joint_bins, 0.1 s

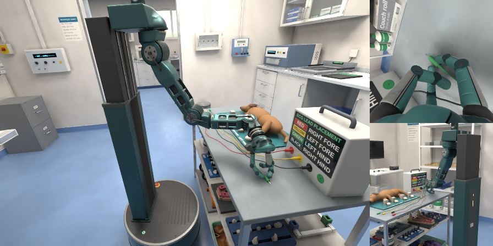R joints 13 24 69 -71 -68 -100, 541 -281 24, 11 -54 -83, -17 81 -56, 27, tips 0 30 107, 16 9 153, -15 9 153. Torso joints 622. Base. Camera 266 -830 518, -8 91 -42, 100 6 -5

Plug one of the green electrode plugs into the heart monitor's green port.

128 128 128 128 128 128 48 128 128 128 128 128 128 128 128 128 128 128 128 128
